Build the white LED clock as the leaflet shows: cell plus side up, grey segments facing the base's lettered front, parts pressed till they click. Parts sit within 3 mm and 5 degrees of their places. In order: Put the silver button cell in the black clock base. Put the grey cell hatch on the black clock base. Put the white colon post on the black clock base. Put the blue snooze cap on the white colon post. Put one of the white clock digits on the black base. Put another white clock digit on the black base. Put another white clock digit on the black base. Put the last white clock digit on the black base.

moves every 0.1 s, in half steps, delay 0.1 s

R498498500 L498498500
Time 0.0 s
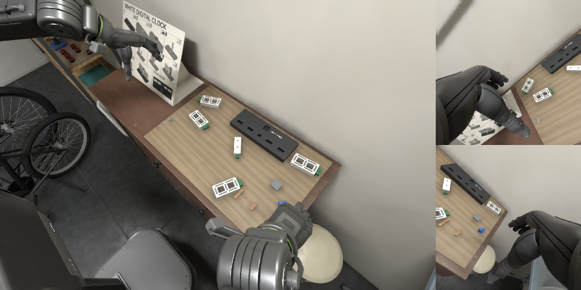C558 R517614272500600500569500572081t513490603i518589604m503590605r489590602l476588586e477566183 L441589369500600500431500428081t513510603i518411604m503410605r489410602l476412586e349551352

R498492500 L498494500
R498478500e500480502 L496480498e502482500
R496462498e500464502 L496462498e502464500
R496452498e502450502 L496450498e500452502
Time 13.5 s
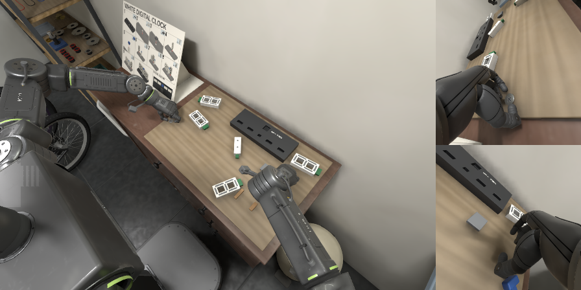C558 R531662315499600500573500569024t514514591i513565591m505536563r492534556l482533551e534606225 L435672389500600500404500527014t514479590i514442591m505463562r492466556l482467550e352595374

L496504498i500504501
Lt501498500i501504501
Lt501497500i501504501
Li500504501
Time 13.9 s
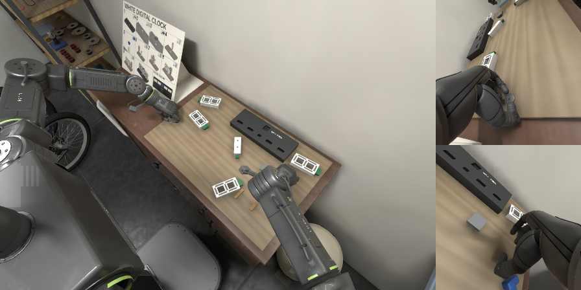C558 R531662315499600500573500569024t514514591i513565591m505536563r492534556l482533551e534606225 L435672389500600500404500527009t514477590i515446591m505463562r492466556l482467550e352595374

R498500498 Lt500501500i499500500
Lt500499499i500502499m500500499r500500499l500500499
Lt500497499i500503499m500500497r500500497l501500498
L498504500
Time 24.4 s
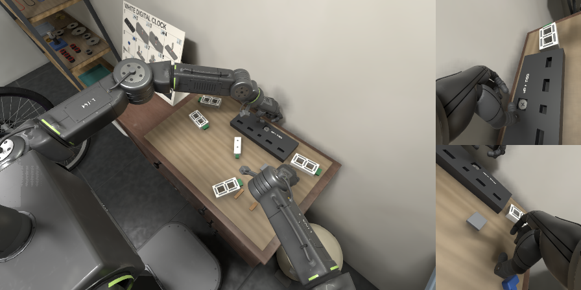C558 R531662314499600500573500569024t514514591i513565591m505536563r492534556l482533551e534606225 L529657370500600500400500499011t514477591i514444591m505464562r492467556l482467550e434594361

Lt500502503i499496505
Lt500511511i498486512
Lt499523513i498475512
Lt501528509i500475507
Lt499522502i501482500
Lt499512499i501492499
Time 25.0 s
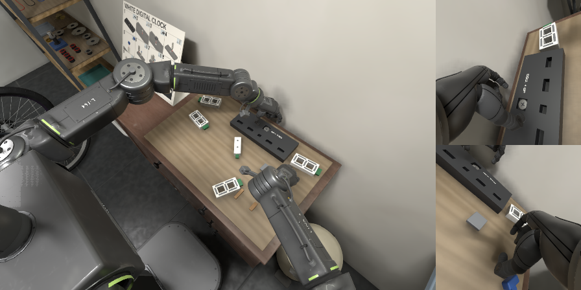C558 R531662314499600500573500569024t514514591i513565591m505536563r492534556l482533551e534606225 L529657370500600500400500499044t514498604i512419605m505464562r492467556l482467550e434594361

Lt498505499
hold
hold
R491492515 L473492512498500498500t500489501i500505501
R484486531 L446486528494500494500t500484501i500511501
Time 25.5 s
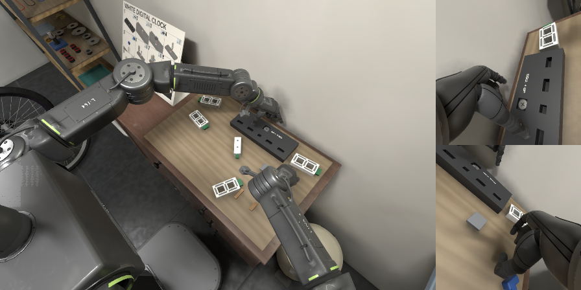C558 R531662314499600500573500569024t514514591i513565591m505536563r492534556l482533551e534606225 L529657370500600500400500499061t512511603i513411604m505464562r492467556l482467550e434594361

R473490552 L417478546491502493500t500485501i500511501e416482562
R466498564 L399474555489504491500t500488500i500512500e396484565
R466504564 L390470559487504489500t500488500i500513500e384490562
R472506554 L388472560487504489500t500494500i500513500
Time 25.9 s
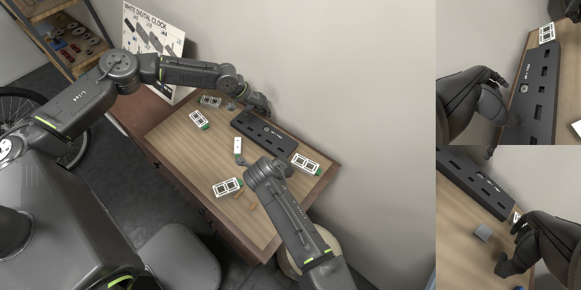C558 R528661322499600500573501569024t514514591i513565591m505536563r492534556l482533551e534606233 L518654376504600496400504500038t513494605i513424605m505464562r492467556l482467550e422591370

R482504533 L390470559487504489500t500496500i500505500
R489500515 L394472557487504491500i500505500
L405476548487504493500t500498500
L422480539492504495500t500501500i500501500e427510513
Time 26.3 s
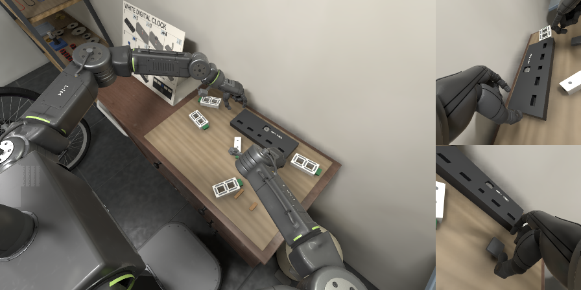C558 R525662329499600500573501569024t514514591i513565591m505536563r492534556l482533551e533609241 L500649386511599489401511502025t513487605i513435605m505464562r492467556l482467550e401592378

L451488523494502496500t500495499i500505499r500500499l500500499e458506507
L477492512t500498500i500501500r499500500l500501500
Lt500497500i500503500l501500500
Lt500493499i500506499m500500498r500500498l500500499
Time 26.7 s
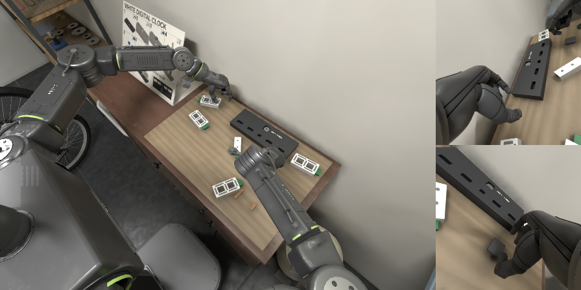C558 R524662329499600500573500569024t514514591i513565591m505536563r492534556l482533551e533608241 L490647391514598485401514503020t513484604i513439605m505464562r492467555l482467549e391593380

Lt500499500i500499500m500500501r500499500l500499500
Lt500501500m500500501l500500501
Lr500500501l500500501
L500498498
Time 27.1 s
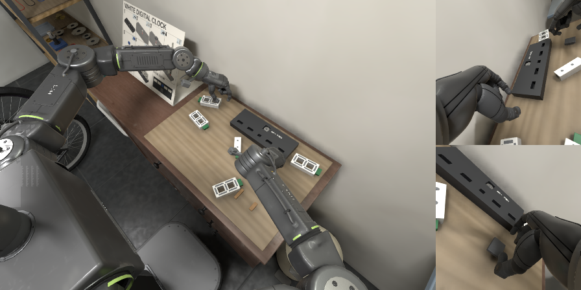C558 R524662329499600500573500569024t514514591i513565591m505536563r492534556l482533551e533608241 L490647391513598485401514503017t513481604i513440605m505464562r492466555l482467550e391593380

L502498498t500501500
hold
hold
hold
R500516500
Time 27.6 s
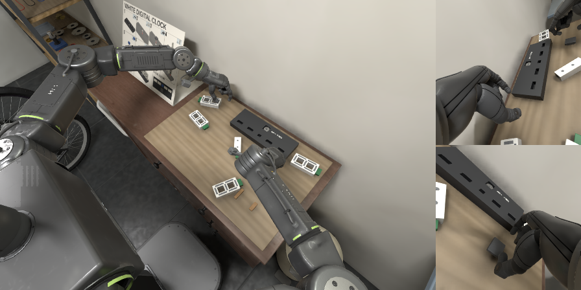C558 R524662329499600500573500569024t514514591i513565591m505536563r492534556l482533551e533608241 L490647391513598485401514502020t512483604i513438605m505464562r492466556l482467550e391593380

R500532500500502500500
R500542500
R500540498
R500526498
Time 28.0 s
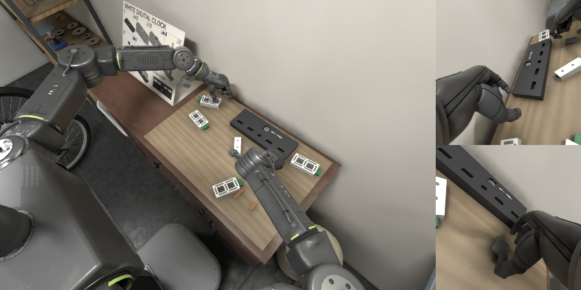C558 R524666329499600500573501568024t514514591i513565591m505536563r492534556l482533551e532610242 L490647391513598485401514502020t512483604i513438605m505464562r492466556l482467550e391593380

hold
hold
hold
Rt500503500i500497500
Rt500505500i500495500
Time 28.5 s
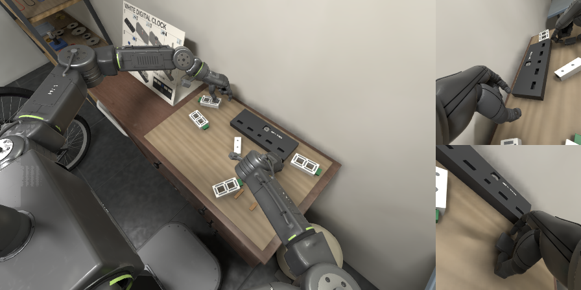C558 R525670329499600500573500568024t514514591i513565591m505536563r492534556l482533551e532612242 L490647391513598485401514503020t512483604i513438605m505464562r492466556l482467550e391593380

hold
Ri500495500
Ri500495501
Rt500501500
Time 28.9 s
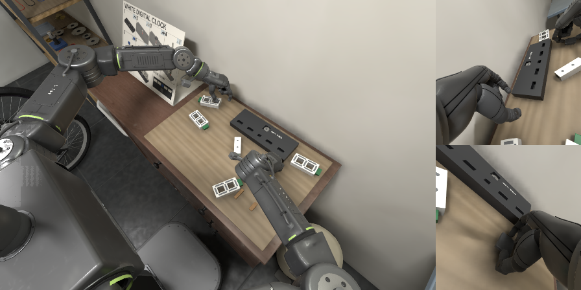C558 R525670329499600500573500568016t514519591i514559591m505536563r492534556l482533551e532612242 L490647391513598485401514502020t512483604i513438605m505464562r492466556l482467550e391593380

Rt500503500i500497500
Rt500501499i500498498l500500499
Rt501503499i501496498m500500498r500500498l500500498
Rm500500497
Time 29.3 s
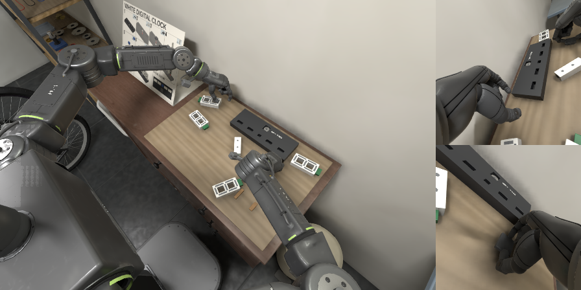C558 R525670329499600500573500568015t514519591i514557591m505536563r492534556l482533550e532612242 L490647391513598485401514502020t512483604i513438605m505464562r492466556l482467550e391593380

Rt501505498i501494498r500500497l501500498
Rt500506498i501493498m500500497l501500498
Rr500500498
Rt500507497i501492497m500500497r500500498l500500498
R498496498
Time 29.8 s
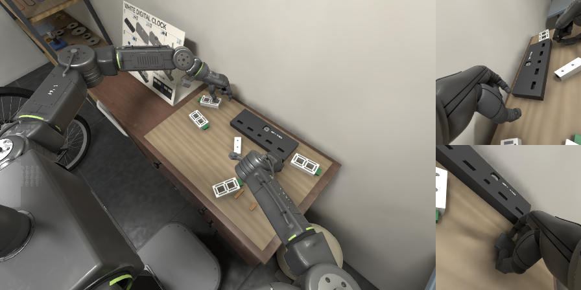C558 R525670329499600500573500568015t514519591i514557592m505536558r492534552l483533547e532612242 L490647391513598485401514502020t512483604i513438605m505464562r492466556l482467550e391593380

R498482498t500509497i501490497m500500498r500500498l500501498
R498462500e504476506
R500438506t500510496i502489495m500501498r500501498l500501498e509450509
R501422516e508424526
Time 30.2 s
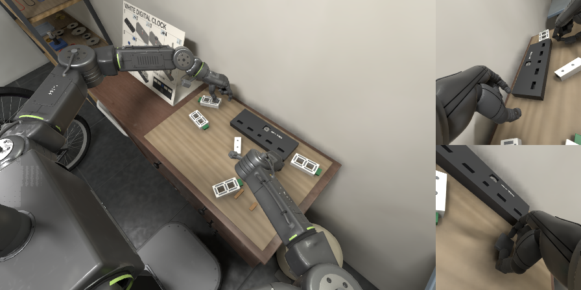C558 R525667329499600500573500568015t514520591i514557592m505536556r492534550l482534545e532611242 L490647391513598485401514503020t512483604i513438605m505464562r492466556l482467550e391593380

R505414544500498500500e501422546
R509418572i502488495m500501498r499501498l500501499e491422571
R511440602500496500500e478442592
R514464619500496500500e465466609
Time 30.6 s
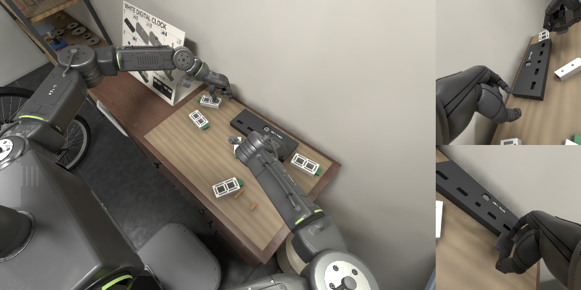C558 R525654336499600500573500569015t514520591i514557592m505538554r492535548l482534544e533598248 L490647391513598485401514502020t512483604i513438605m505464562r492466556l482467550e391593380

R515492627
R514512623502496500500
R513534603502496498500
R509550580
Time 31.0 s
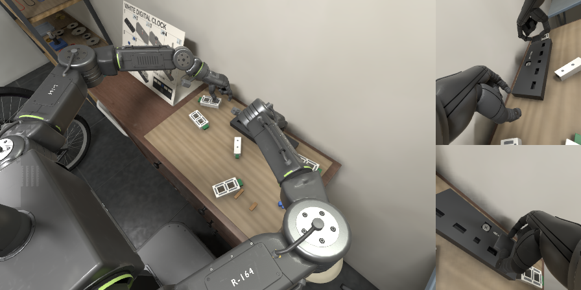C558 R528650357499600499571502570016t514520591i514557593m505538553r491535547l482535543e526595266 L490647391513598485401514502020t512483604i513438605m505464562r492466556l482467550e391593380

R505558550
R502554526
R501538510
hold
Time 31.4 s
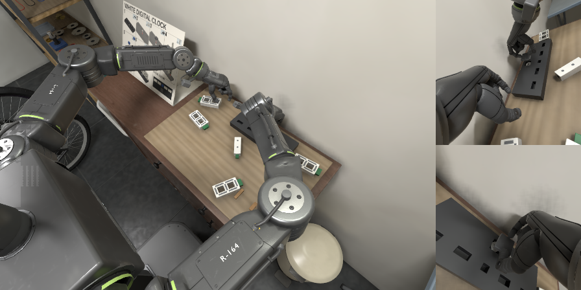C558 R529659368499600499570501571015t514520591i514557593m505538553r491535547l482535543e518601277 L490647391513598485401514502020t512483604i513438605m505464562r492466556l482467550e391593380

hold
hold
hold
R500502498500504500500
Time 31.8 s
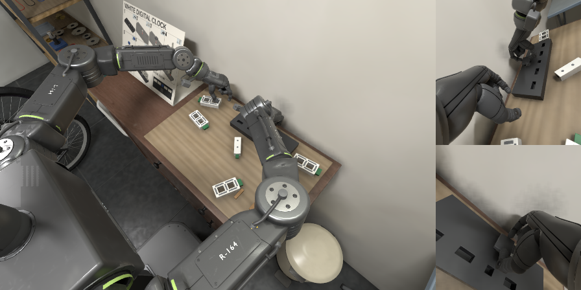C558 R529662369500600500570500571015t514520591i514557592m505538553r491535547l482535543e518602277 L490647391513598485401514502020t512483604i513438605m505464562r492466556l482467550e391593380

R500504498498508498500
R500506500498510498500
R500504500496510496500
hold
